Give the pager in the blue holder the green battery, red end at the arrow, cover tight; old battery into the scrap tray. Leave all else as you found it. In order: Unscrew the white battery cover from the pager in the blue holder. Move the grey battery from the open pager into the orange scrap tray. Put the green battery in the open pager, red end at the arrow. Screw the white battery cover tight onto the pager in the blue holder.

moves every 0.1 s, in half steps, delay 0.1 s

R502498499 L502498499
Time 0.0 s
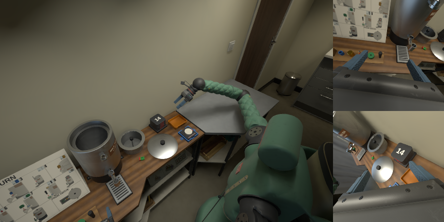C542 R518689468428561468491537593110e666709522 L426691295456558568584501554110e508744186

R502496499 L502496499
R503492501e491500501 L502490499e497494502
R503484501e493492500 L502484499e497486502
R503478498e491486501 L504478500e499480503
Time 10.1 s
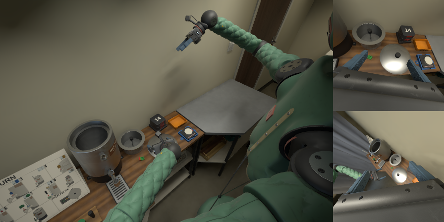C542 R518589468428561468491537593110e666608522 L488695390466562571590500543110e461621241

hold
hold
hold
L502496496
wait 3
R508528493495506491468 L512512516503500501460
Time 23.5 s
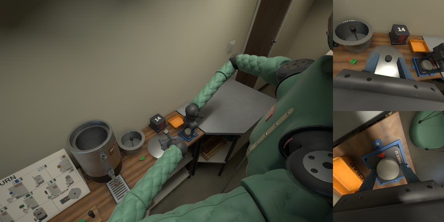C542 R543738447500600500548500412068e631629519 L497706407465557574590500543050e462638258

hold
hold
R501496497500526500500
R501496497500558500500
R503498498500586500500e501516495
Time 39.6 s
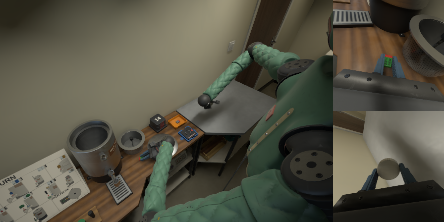C542 R591712505543561567511570429059e659611522 L458742394418554482479500598021e488683282

L501480497500502500500
L507464496500508500500
L515452494502518499500
L530446499500536493500
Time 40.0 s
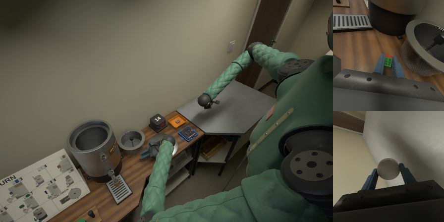C542 R590712505543561567511570429059e659611522 L459735393417554488486500599021e486680277

L547448510500550488500
L561462522499560482500
L572482528496564477500e469454462
L576492532493568476500e468452472
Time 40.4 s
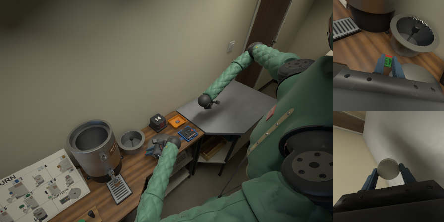C542 R591712505543561567511570429059e659611522 L472727398426564521527501596021e479671267

L581498536491568477500e468452484
L585498539488572479500e467452498
L588496544488576484500e465448511
L590496547491576489500
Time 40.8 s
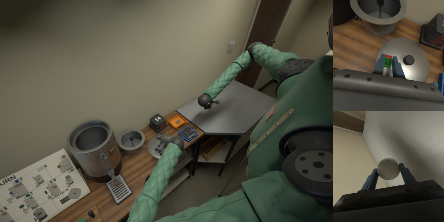C542 R591712505543561567511570429059e659611522 L490727406455576547573501568021e472660265

L593494553494578494500
L594494559501580497500
L594494563506580499500
L595492568512580500500
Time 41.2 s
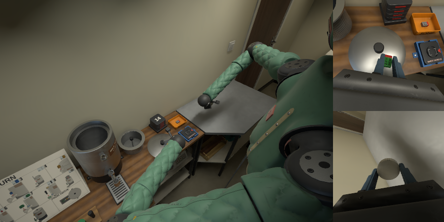C542 R591712505543561567511570429059e659611522 L510727419489577563599500516021e465649275

L590492568518576499500
L588492569520574495500
R501496497501500502500 L586492565521570492500
L579492561521566492500
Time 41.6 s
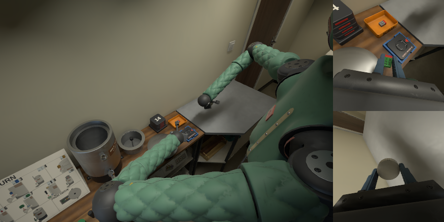C542 R590712505543561567510570429059e659611522 L530726434528567569593499462021e459632298

L569494555518560492500
L559500549515552489500
L549512541510546490500e544428659
L535520528508534493500
